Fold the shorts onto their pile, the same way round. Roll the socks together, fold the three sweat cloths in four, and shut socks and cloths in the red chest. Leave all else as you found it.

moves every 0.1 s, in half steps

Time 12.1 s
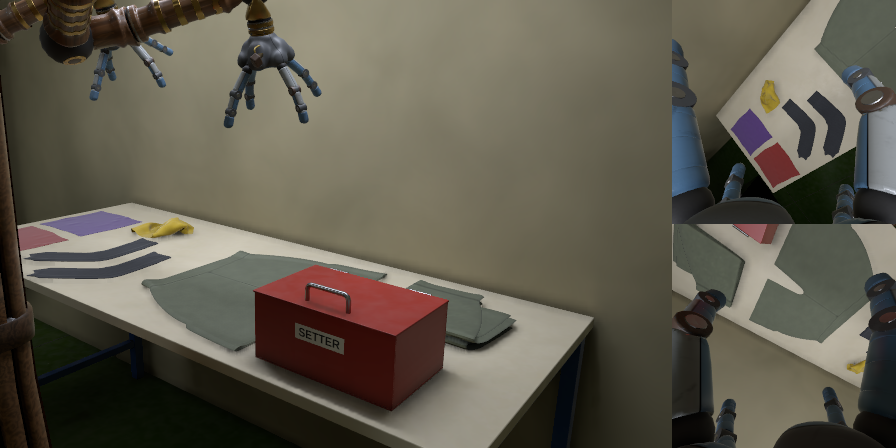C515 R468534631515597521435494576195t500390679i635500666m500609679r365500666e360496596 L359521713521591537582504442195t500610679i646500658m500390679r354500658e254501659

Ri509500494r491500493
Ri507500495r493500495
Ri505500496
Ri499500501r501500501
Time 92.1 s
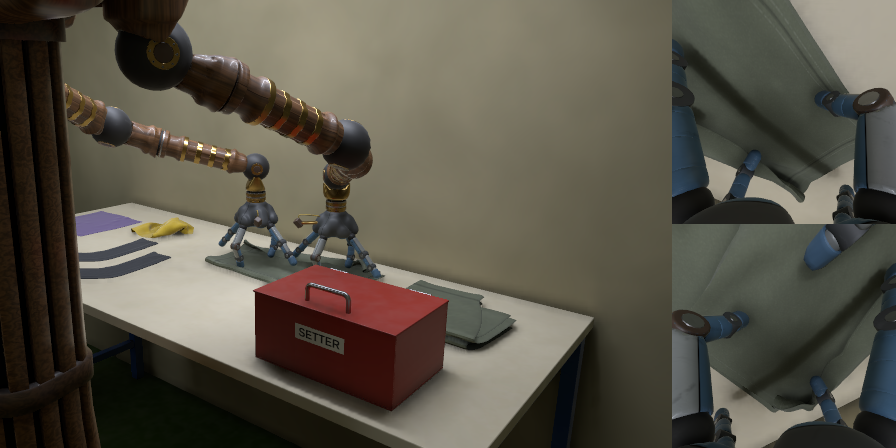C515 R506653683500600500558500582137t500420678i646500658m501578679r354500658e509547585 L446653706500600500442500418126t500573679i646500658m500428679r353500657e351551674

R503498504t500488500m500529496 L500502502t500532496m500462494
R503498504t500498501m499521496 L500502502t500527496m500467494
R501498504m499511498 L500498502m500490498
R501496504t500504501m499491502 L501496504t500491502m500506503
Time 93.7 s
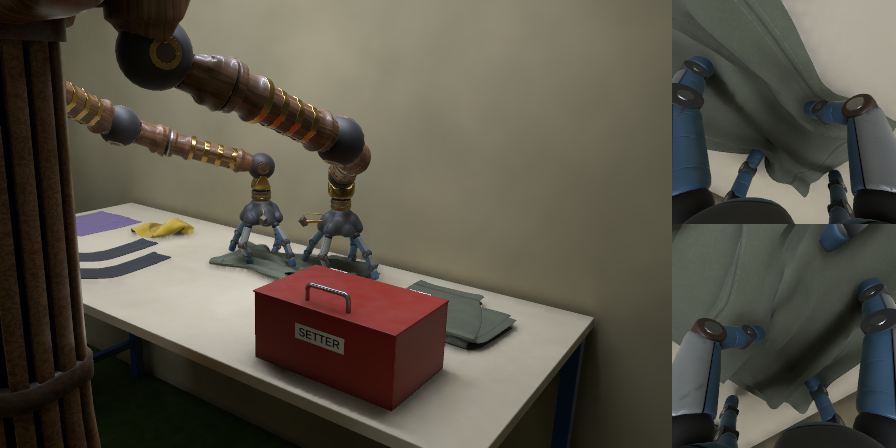C515 R510653688500600500558501582082t500452677i625500673m500554677r375500672e505546590 L449653711499600499442499418088t500550678i623500673m500442678r377500674e358550672

R501498504i504500497m500501501r496500498 L501500504t500497500i507500496r493500495
R500498502i510500494r491500495 Lt500498500i511500494m500499500r490500493
R500498500i511500493r490500494 L498500500i511500494r489500493
Ri510500494r491500493 Li510500494r490500494
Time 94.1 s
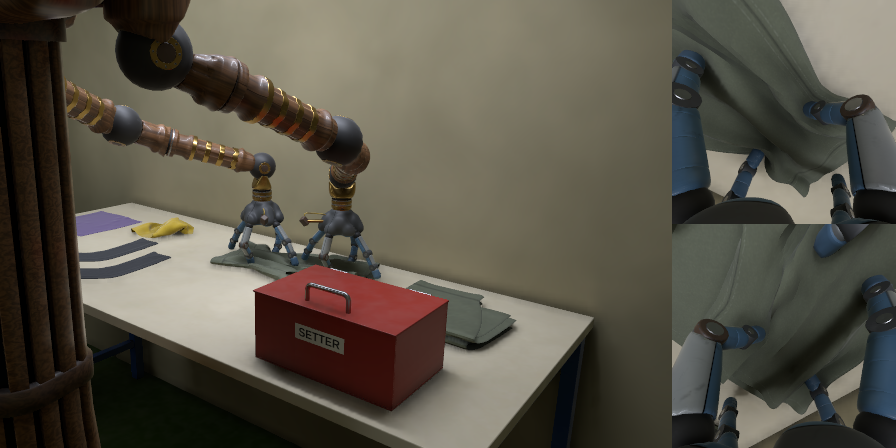C515 R510653689500600499558501582083t500452678i631500669m500554678r368500669e505546590 L450653712499600499442499418088t500549678i632500668m500442678r368500668e359550671

Ri508500495m500501500r493500494 Li507500495r492500495
Ri507500496r494500495 Li505500496r495500496
Ri504500497r494500496 Li504500496r497500497
Ri503500497r496500497 Li504500497r497500497
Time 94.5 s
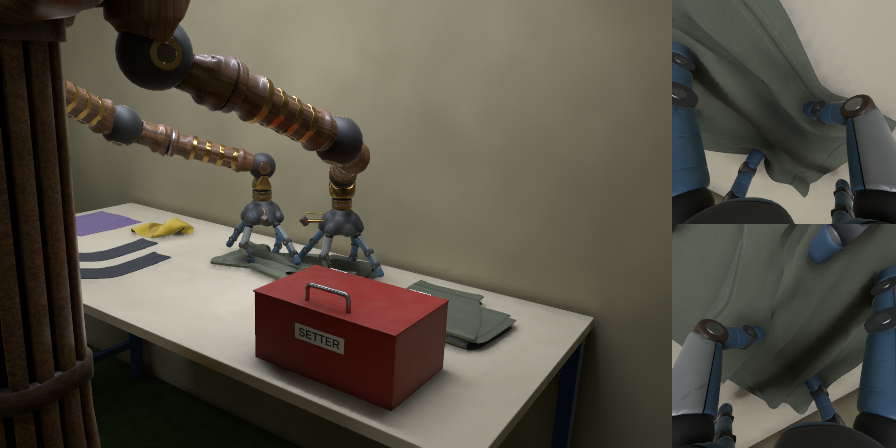C515 R510653689500600500558501582084t500452678i641500662m500555678r360500662e505546590 L450653712499600499442499418088t500549678i640500663m500441678r360500663e359550671

Ri503500497r498500498
Rr498500498 Lr498500498
Ri506500495 Li501500499r498500499
Ri506500495
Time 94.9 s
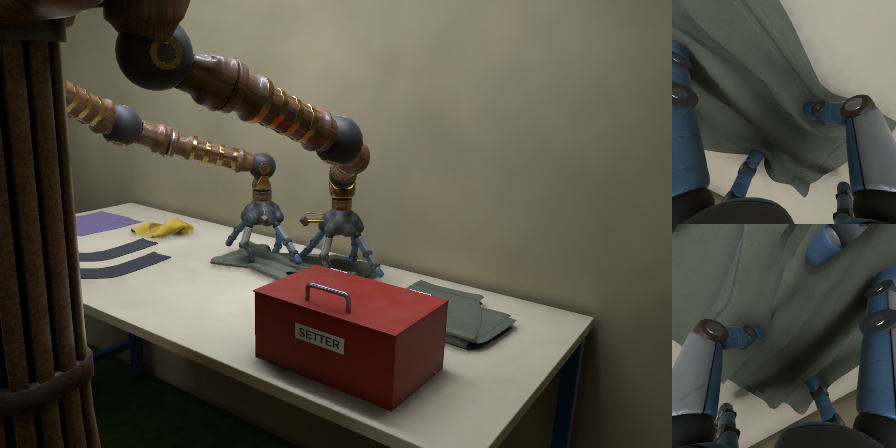C515 R510653689500600500558501582084t500452678i639500664m500555678r360500663e505546590 L450653712499600499442499418088t500549678i643500660m500441678r357500660e359550671

hold
R498492500t500500501m500501501 L498494498r500500499e510492498
R498478500i502500498 L500480500
R498466500 L500466502r499500499
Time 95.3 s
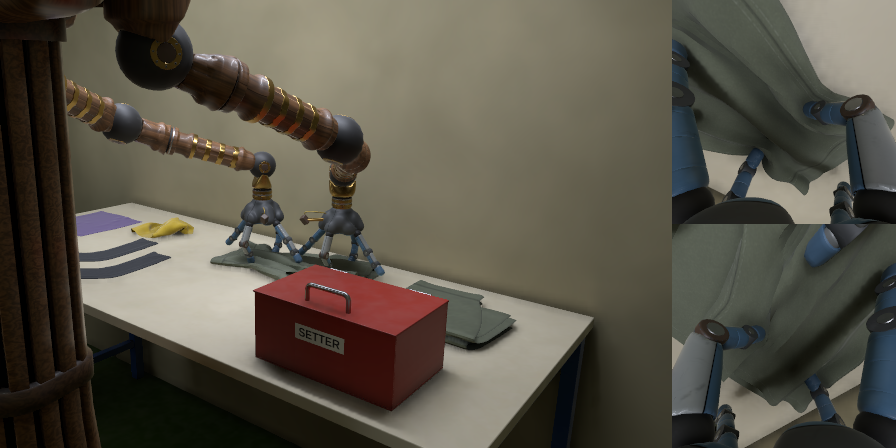C515 R510651689500600500558500582085t500452679i644500659m500556679r359500662e505545590 L450652712499600500442499418088t500549678i643500660m500441678r359500662e359548672

R498460500t500501500m500499500 L498460502
R500460502 L498458502
R500460502t500497500i505500496m500496500r495500496 L500460500t500510501i502500498m500501501r495500496
R496456499t500490500m500502500e507474503 L495458497t500515501m500495501r495500496
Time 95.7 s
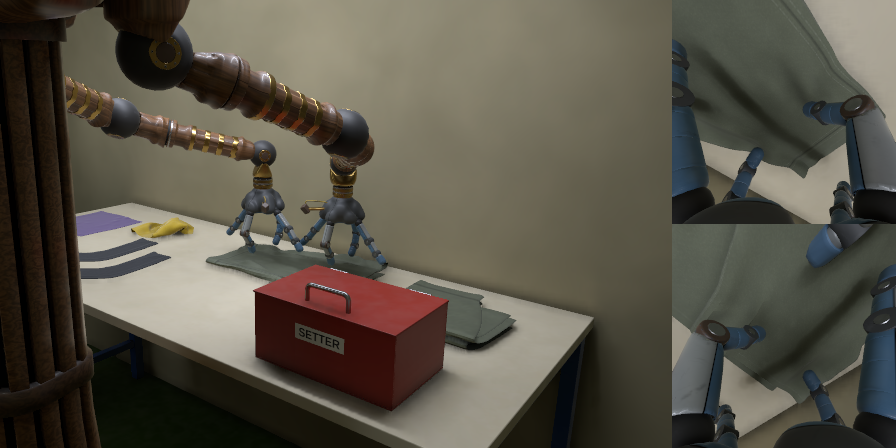C515 R511643689500600500558500582084t500452679i643500661m500556679r358500662e508541589 L451643713500600500442500418089t500550678i644500659m500441678r357500661e356545675

R481442485t500485500i504500497m500508500r495500496 L482446487t500520500i502500498m500489500
R470430475500498498500t500482500i501500499m500514500 L468434479t500519500m500484500e455476525
R463428470500496500500t500482500m500518500 L464430475t500518500m500482500e453474526
R463428470t500482500m500519500 L464432475t500518500m500481500e459476521
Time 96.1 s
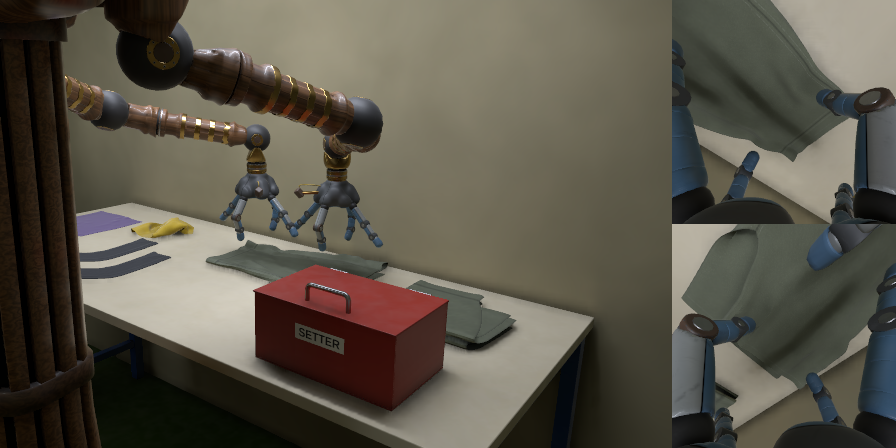C515 R506629685501600501556499583115t500432679i645500658m500567679r355500659e515534583 L446630709500600501442500418128t500574679i646500657m500427679r355500659e346540680

R465430469498498500500t500482500i502500498m500519500 L466432477t500514500m500485500e460478517
R467428471498496500500t500485499m500516499r498500498 L466434477e464476516
R465430471498496502500 L466432475e470474515
R467428471498496502500 L466432475e470476513
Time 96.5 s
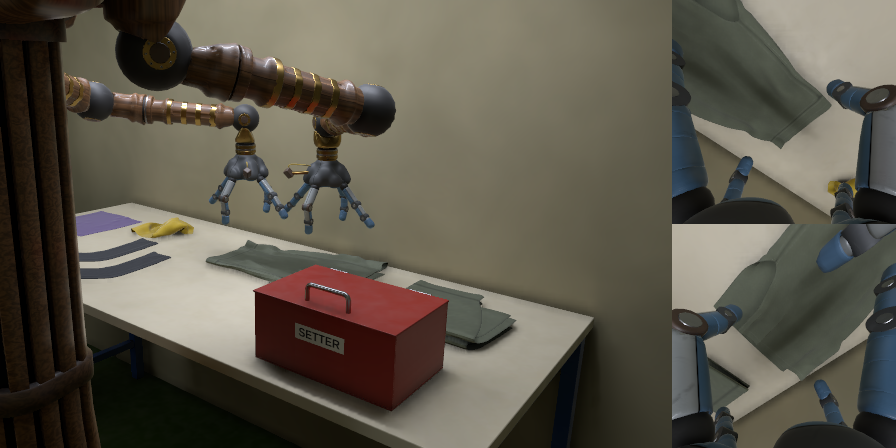C515 R499614679501600501554499584154t500413679i644500659m500587679r356500659e521527577 L438615704500600501442501418156t500588679i646500657m500412679r355500659e335535685

R465428469m500502500 L466432475m500499500e469476511
R465428469498498500500r497500497 L464432475e471476511
R465428471498496500500 L466432475e473472510
R465428471498496502500 L466432475
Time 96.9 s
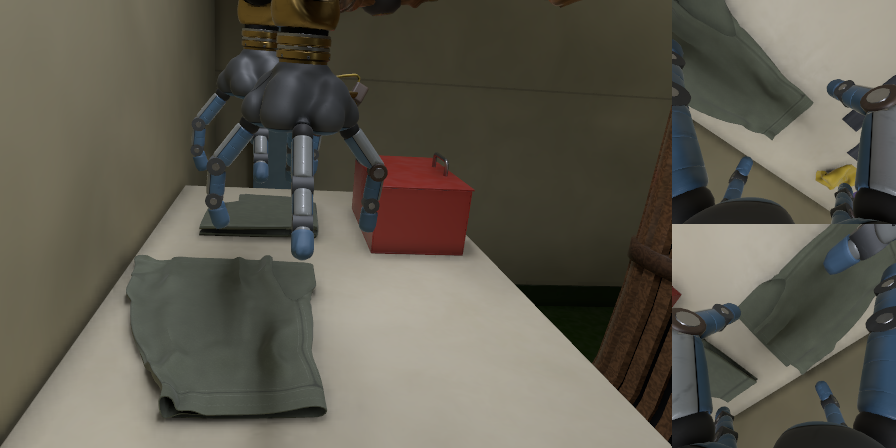C519 R472545462499600500402499482157t500412678i644500659m500589679r356500660e524466553 L493547399499600500599501512157t500588679i646500657m500412679r355500659e571476329

R545428493499496497500 L541432491
R539438494 L535440494
R524464496 L519466496
Re495490492
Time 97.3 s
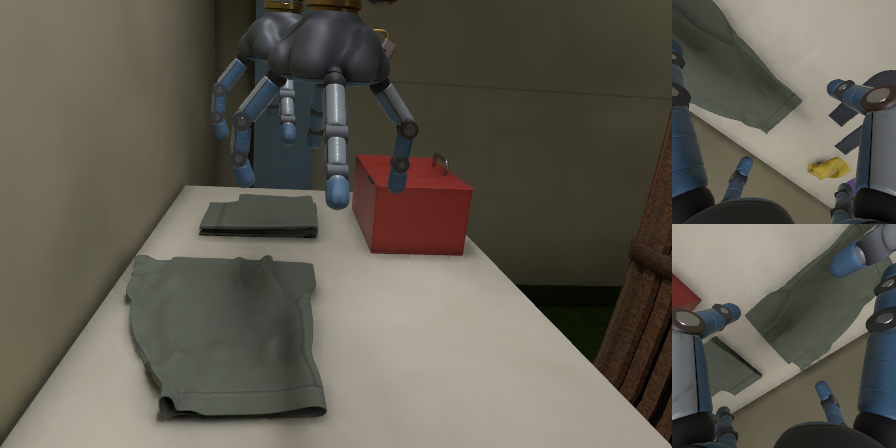C519 R480533461499600500402499480157t500412678i644500659m500589679r356500660e525461556 L500536398500600500599500512157t500588679i646500657m500412679r355500659e574472324

L501500498
hold
hold
R498534499500498500500 L489532495500498500500
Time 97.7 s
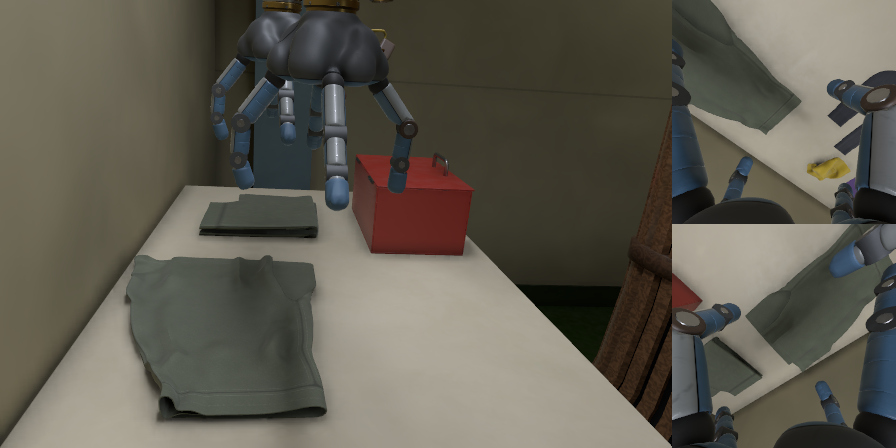C519 R480533461500600500402500480157t500412678i644500659m500589679r356500660e525460556 L500536398501600500599499512157t500588679i646500657m500412679r355500659e574472324

R492572497500496500500 L476568489500494500500e496532517
R487588494500496500500 L470586488500492500500e493534522
R484586495502496501500 L466582486501492503500
R489584495502496501500e501544479 L469582485501492503500
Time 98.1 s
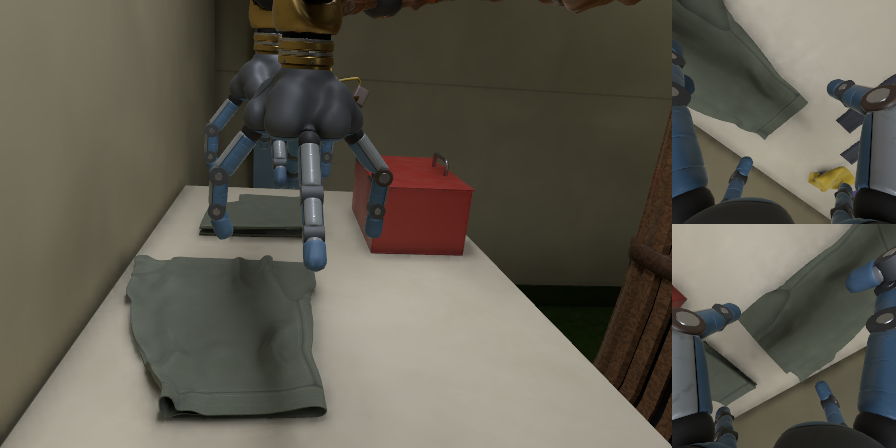C519 R476551460501600501403501478157t500411678i645501659m500589679r356500660e525470552 L493553395501600500599499516157t500588679i646501657m500412679r355500659e573479328

R493584496499496502500i502499498e501542479 L469580485499492502500i499499502
R495584497499494502500i502496498e502544478 L469578485499490502500i498496502
R495584497499492502500i502495498e504544476 L466578483501488503500i498496502
R495586497501488503500i502492498e505544474 L464580482501486503500i498495502
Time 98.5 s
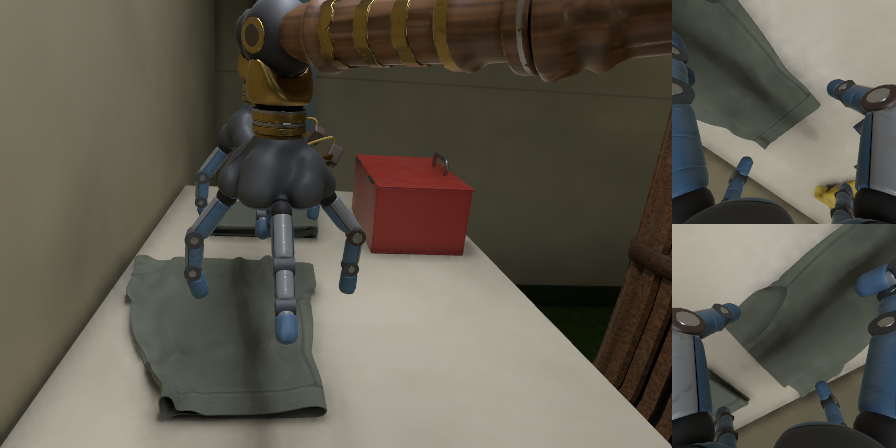C519 R473570460501600501402501479157t500411678i644508659m500589679r356500660e525479547 L487571393501600500598499518157t500588679i646507657m500412679r355500659e572487334

R498586496i503490497e506544473 L463580481499482502500i499490501
R498586496499484502500i500487500e507544474 L461578480500480500500i500487501
R500582496i499484500e507542474 L462574478502480501500i499484502
R510564499i504482496e506532483 L471554482501478503500i499482502
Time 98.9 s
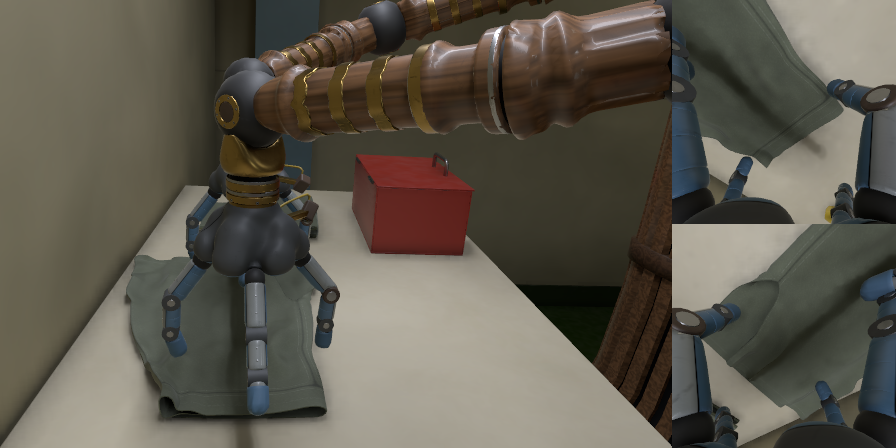C519 R469588458502600500402502480157t500411678i643512659m500589679r356500660e526488541 L480590391501600500598499519157t500588679i647511656m500412679r355500659e570494343

R515540503500480504500i500479499 L482530484i498481502
R517530504i505478494 L488518485i500480500
R519528503i500477498 L490518486i499479501
R519530503i505477493 L488520485i497478502
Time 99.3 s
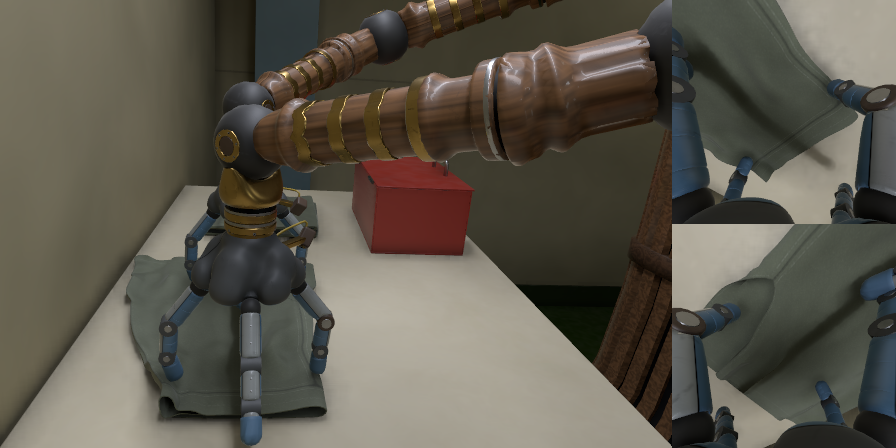C519 R469596459501600500402501482157t500411678i644511659m500589679r356500660e527492539 L480597391500600499598501518157t500588679i648509655m500412679r355500659e570497345

R519528500i502476495 L487520487i496477503
R518518498i502475495 L486510489i496477503
Ri509476490 Li496476502
Ri510479489 Li497476502
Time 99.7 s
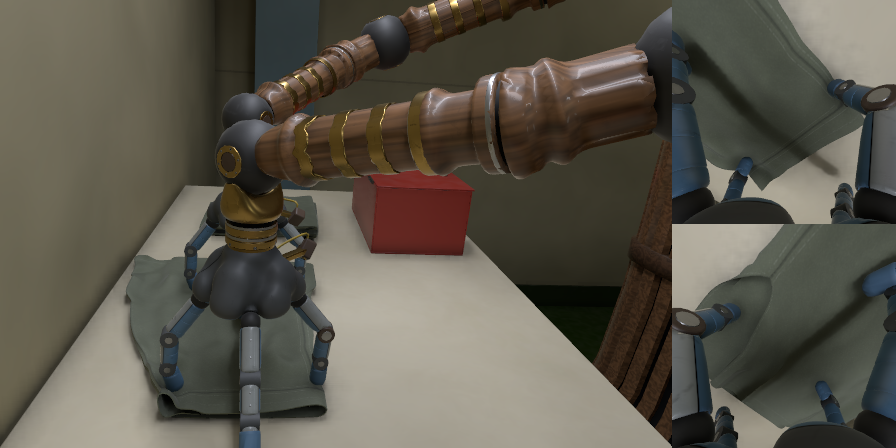C519 R468599459501600500401501483157t500411678i641507659m500589679r356500660e528494538 L480600391499600500599501517158t500589679i647507656m500411679r355500659e571499346

Ri511479489 Li496475502
Ri511478489 Li496477502
R525502497i511477489 L487496487i496477502
R539500499i509476490 L500496488499472497500i496476501
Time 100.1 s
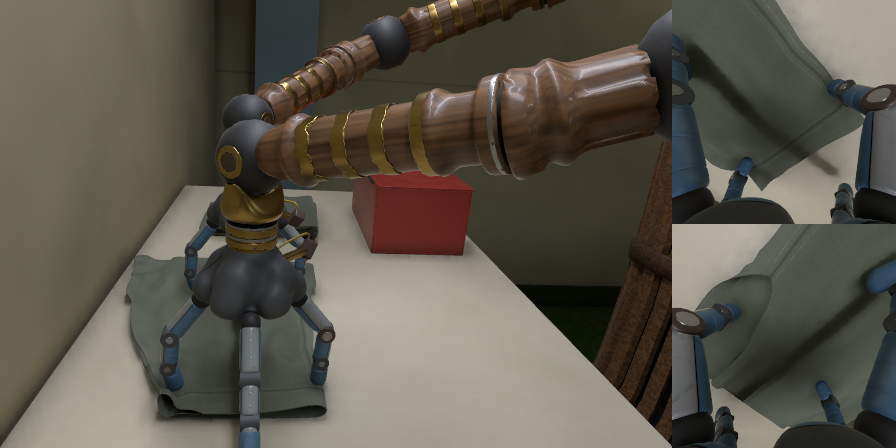C519 R469600459501600501401501485158t500411678i647506655m501589679r356500660e528495538 L480600391499600501599501516158t500588679i645505658m500411679r355500659e571499346

R553500499i506475492m499500500 L515496491i497475501e500500500
R558500499i503474495 L522496492t500501500i497475500e502500497
R560500499i503474495 L520496494i498474500e503502499
R562500500i502474495e506498523 L520496494i497473500m500503500
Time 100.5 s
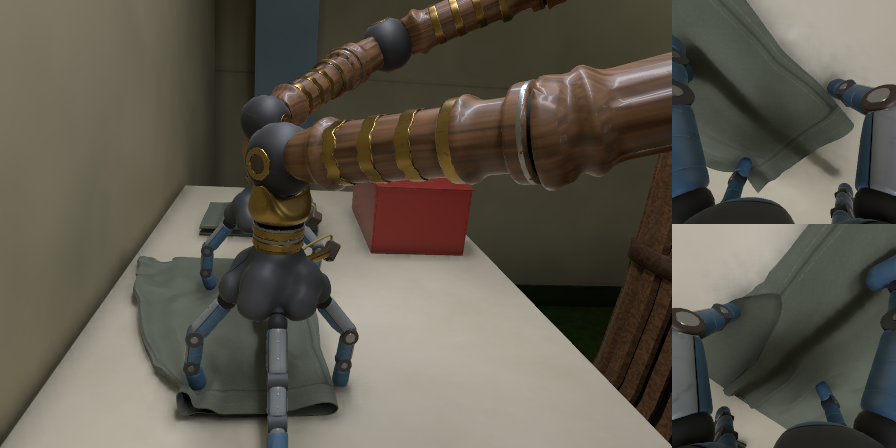C519 R476600460500600502401500485159t500412678i648502655m500590678r356500660e529495542 L488601391498600501599502516160t500589679i645503658m500409679r355500659e575500340

R560500499i502474495e506496523 L519494493
R560500499i502473495m500498501 L519494493i498472499
R562500500i503473494 L519496493i499473498m500503500
R562500500i501473495 L520496491i499473497
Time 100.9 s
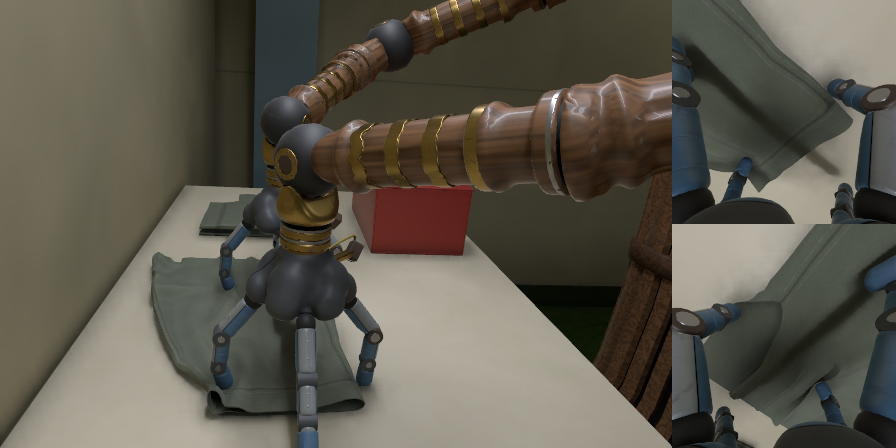C519 R484600461500600502401500485158t500412678i648502656m500590679r356500660e531496546 L496601392498600501599501515158t500589679i646502658m500411678r355500659e580501335

R562500500i501472496m500497500 L520496491i499472497
R562500500i501472496 L519494493
R562502500i500472496e505496518 L518494495i497472499m500502501
R562502497i500472496 L519494493
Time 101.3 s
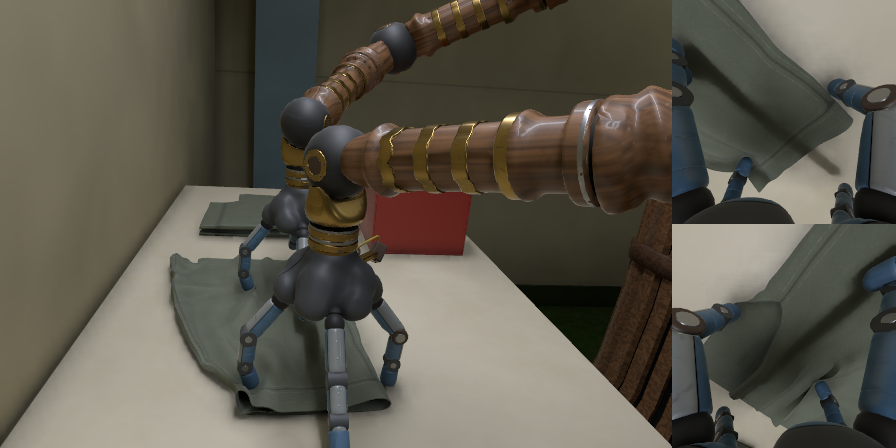C519 R492600461500600501401500485157t500412678i647502657m500588679r356500660e533497551 L504601393498600500599502515159t500589679i645501658m500411678r355500659e584503331

R562500500i503473494 L519494493i498473498e503504499
R563502502i504472493 L517494492m500503501
R561502501 L517494492
R562502500m500500501 L517496492i499473497m500504501
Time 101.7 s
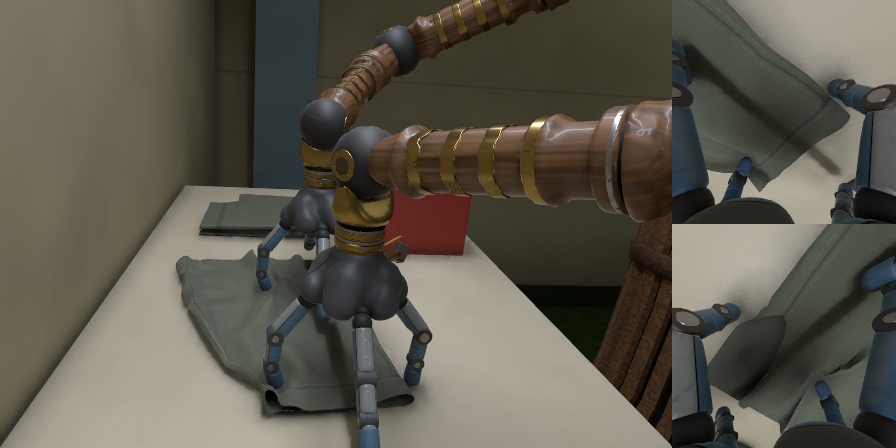C519 R499600462500600501401500485157t500411678i647502657m500588679r356500660e536498554 L512600394498600500599502515159t500589679i645500658m500411679r355500659e588504327

R562500500i502472494 L517496492
R563500498i501472495 L519494493i499474497
R563502498m500498500e501490510 L518496495i499474497e507508500
R564502501i501472495 L518496495e506508502
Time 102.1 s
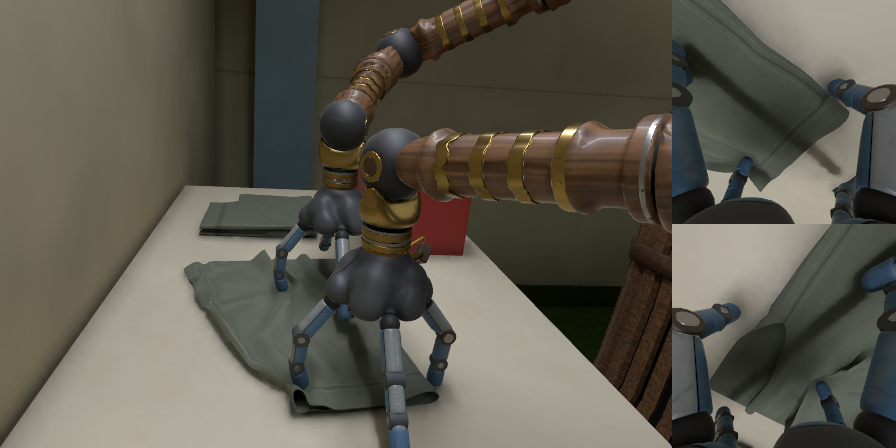C519 R507600463500600501401500485159t500411678i646502657m500590679r356500660e538499557 L520600395498600500599502515158t500589679i644499659m500412679r355500659e593505323

R564500501i501472495 L518494495i499474497m499503500e509510501
R565500499i500472496 L518496495e509512501
R560500499i500471497 L516496494
R547502497i500471497m500497500 L503496492i499475498m500502500
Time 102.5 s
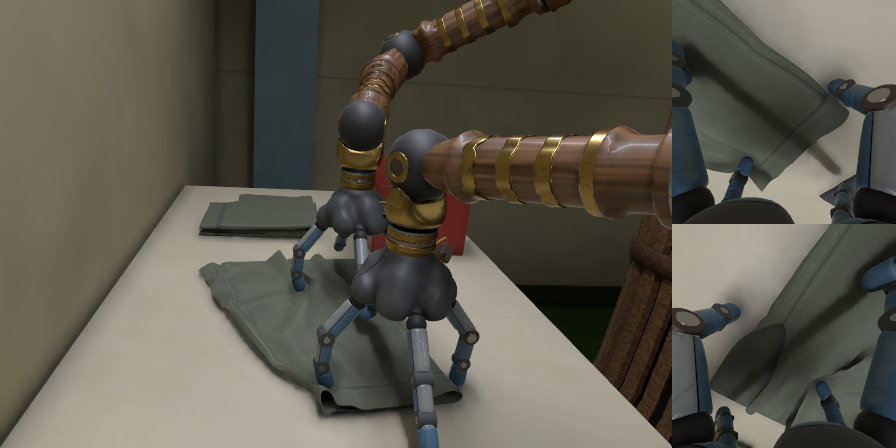C519 R514599464500600500401500485158t500411678i646502658m500589679r356500660e540500560 L527600396498600500599502515157t500589679i645499658m499412679r355500659e597506320

R535502497i500471497
Ri501472495 Li500476497m500501500
Ri502472494 Li500477496
R527500496i500471496 L483494489i498477498m501501500
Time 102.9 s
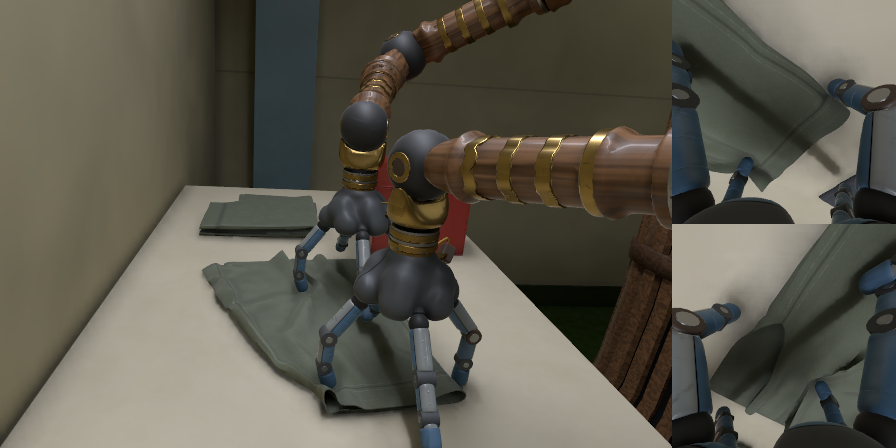C519 R515600463500600500401500485157t500411678i645502659m500588679r356500660e540501560 L528601396499600500599501515158t500589679i646499658m499412679r355500659e597506321

R521494501i498471497m501498500 L487488487500470496500i498477499
R515488507500472500500 L492484483500472496500i496477500
R510486511500474500500m501499500 L496482481501474498500
R507486512499476502500m500501500 L498482477501476498500i497479500m500499500
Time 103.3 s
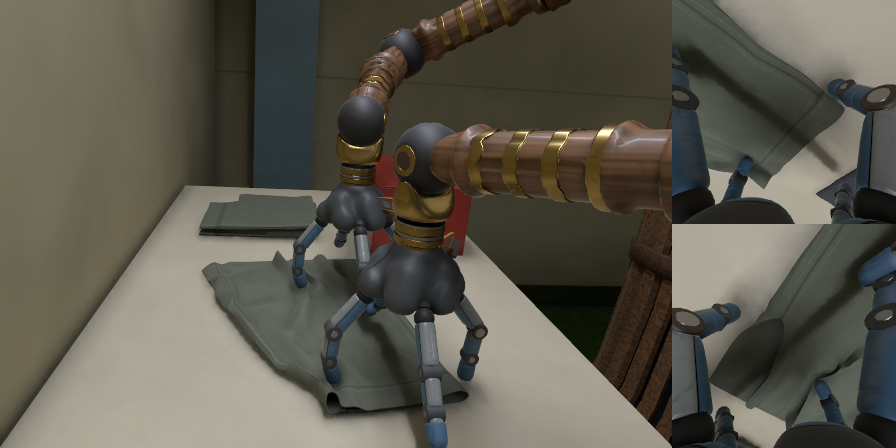C519 R514597464501600501401501486156t500411678i647493656m500587679r356500660e540499560 L529598396499600500599501514157t500589679i647494656m500412679r355500659e597505319

R505484515i498478497 L499482476499476497500
R502482518499478502500i499480496 L499480476499478497500i496481500
R499472521499484502500i498483497 L497468475501482498500i495484502
R498460522499488502500i500488497 L497456472501486498500i493487504e506482483
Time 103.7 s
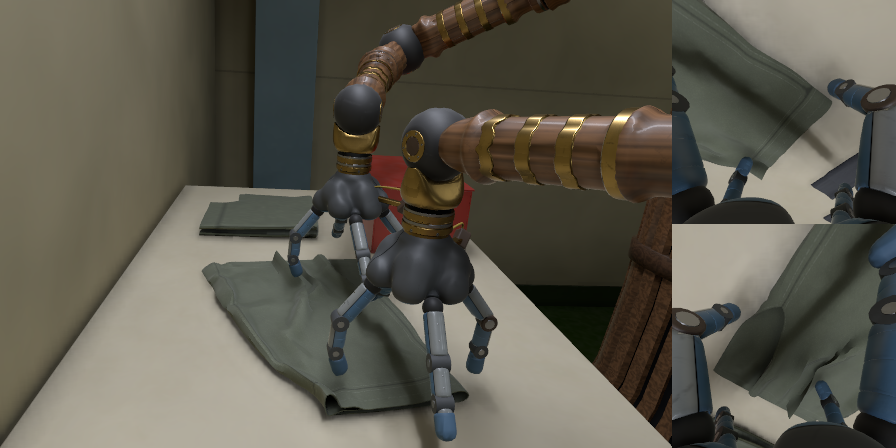C519 R511592466500600501401500487157t500411678i653483649m500588679r356500660e539497562 L531593394499600500599501512158t500589679i654487648m500412679r355500659e599503317

R498454522499490502500i497492501 L498452470501488498500i491490507e506476480
R496454521497492501500i494496503 L500452471501492498500i490493509e506476480
R495454518497494501500i494499504 L502452475501494498500i492497506
R490450515500500500500i500512502e494470513 L507450485502500497500i502511500
